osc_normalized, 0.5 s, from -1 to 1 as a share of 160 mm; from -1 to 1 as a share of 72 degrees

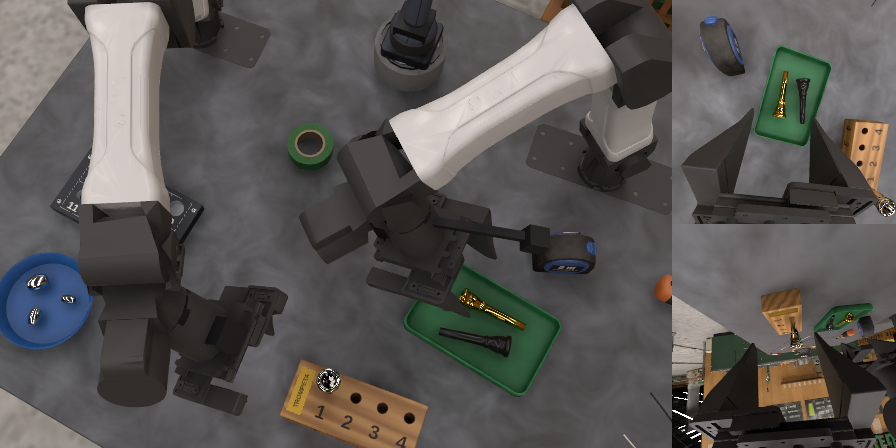R 488 -15 106, -1 70 -72, -100 -2 -1, 75. L 306 185 99, 4 43 -90, 100 -8 1, 75. Camera 582 129 943, -31 -13 -94, -37 93 -1

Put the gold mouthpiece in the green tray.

[0.000, 0.000, 0.000, 0.000, 0.000, 0.000, -1.00, 0.022, -0.022, 0.133, -0.015, -0.018, 0.003, -0.98]
